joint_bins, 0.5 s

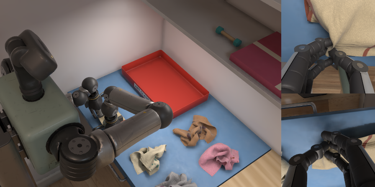R joints 79 -1 -110 100 -70 -18 104, 367 72 41, 6 5 -100, 6 100 5, 0, tips 0 -8 144, 23 -3 143, 0 9 147, -23 -3 145. L joints -13 15 -14 126 32 -106 74, 380 241 40, 10 1 -99, -6 -100 -1, 0, tips 0 9 144, 23 3 144, 0 -8 148, -23 6 143. Torso joints 801. Base. Camera -91 -763 1349, 41 55 -73, 81 -59 1

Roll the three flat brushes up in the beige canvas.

127 129 128 136 128 121 134 0 128 128 128 128 128 128 128 128 128 128 128 128 120 130 127 134 129 134 129 0 128 128 128 128 128 128 128 128 128 128 128 128 128 128 128 128
